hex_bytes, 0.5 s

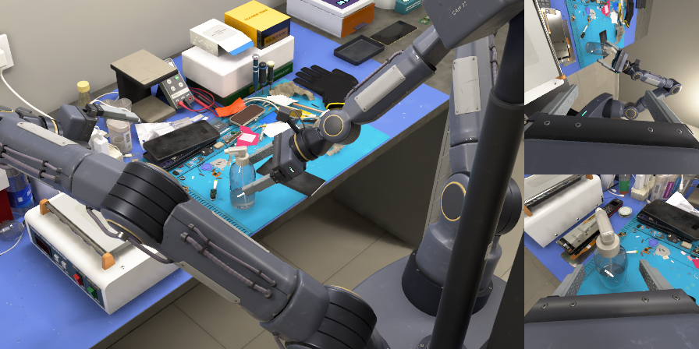R -19 1004 1205, -81 59 4, 5 0 100, 90. L -247 788 1018, 72 50 48, 42 -87 27, 110. Camera 1847, 0 64 77, 100 -1 0

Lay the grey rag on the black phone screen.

7629F44F375763B95E7487FA8037FF800800800008
